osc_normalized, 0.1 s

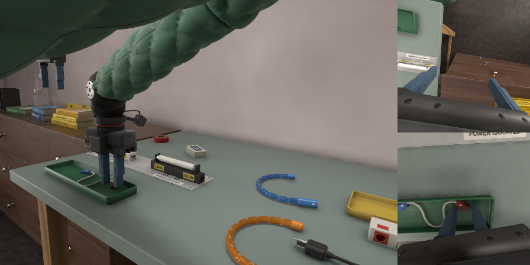R 586 -16 25, 0 -1 -100, 24 -97 1, 30. L 642 420 221, 0 0 -100, 0 100 0, 110. Camera 272 -529 269, 76 62 -21, 64 -77 4

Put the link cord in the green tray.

[0.001, -0.001, 0.112, 0.000, 0.000, 0.000, 0.17, 0.000, 0.000, 0.000, 0.000, 0.000, 0.000, -1.00]
